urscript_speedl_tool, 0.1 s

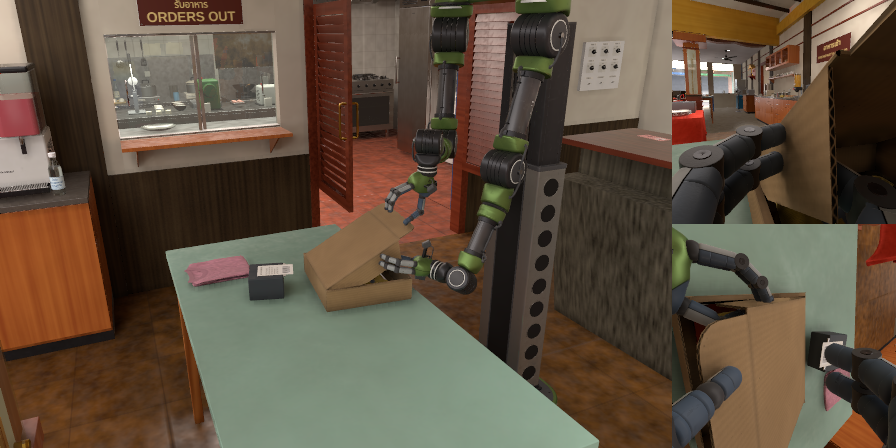R 180 536 1554, -62 75 -23, -70 -66 -27, 61, tips 0 -40 146, 12 38 147, -12 38 146. L 133 661 1492, -98 -19 5, 3 9 100, 0, tips 0 10 145, 12 -6 147, -12 -6 146. Base. Camera 805, -1 34 94, 100 2 0

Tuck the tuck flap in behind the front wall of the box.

speedl(in_tool([0.003, 0.002, -0.003, 0.00, 0.00, 0.00]), a=5) # right
rq_move(133) # right
set_thumb([0.000, 0.012, -0.003]) # right
set_index([0.000, 0.000, 0.000]) # right
set_middle([0.000, 0.000, 0.000]) # right
speedl(in_tool([0.000, 0.000, 0.000, 0.00, 0.00, 0.00]), a=5) # left
rq_move(255) # left
set_thumb([0.000, 0.117, 0.066]) # left
set_index([0.000, -0.076, 0.041]) # left
set_middle([0.000, -0.068, 0.022]) # left
set_base([0.000, 0.000, 0.00])
